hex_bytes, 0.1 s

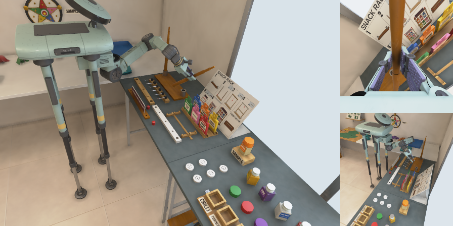R 210 694 1272, 68 71 20, -25 48 -84, 20. Base. Camera 1772, 6 62 78, 100 -9 0

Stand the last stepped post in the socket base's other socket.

7D974B7F687687375AFFF800800800
